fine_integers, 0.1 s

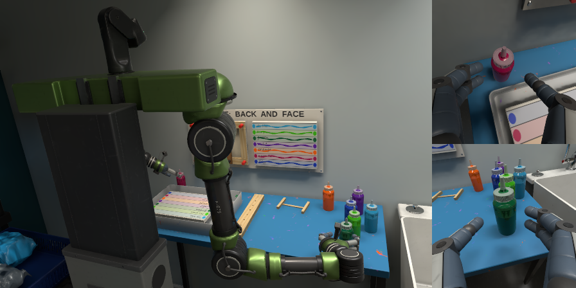R 402 -531 92, 95 -17 -26, -17 -98 0, 64, tips 0 -41 145, 12 40 147, -12 40 147. L 736 337 125, 69 -25 -68, -34 -94 0, 64, tips 0 41 145, 12 -40 146, -12 -40 147. Base. Camera -678 -573 805, 87 39 -30, 38 -92 -10
40178,-53123,9233,24065,-2081,18383,6365,0,-4109,14533,1151,3965,14680,-1151,3968,14665,73627,33720,12494,27180,-4805,11841,6385,0,4110,14528,1152,-3994,14639,-1152,-3975,14674,0,0,0

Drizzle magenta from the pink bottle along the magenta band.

40175,-53085,8298,24055,-2081,18393,6384,0,-4135,14534,1151,3997,14683,-1151,4000,14668,73670,33799,11498,27185,-4804,11835,6415,0,4134,14529,1152,-4042,14639,-1152,-4008,14676,7,1,0
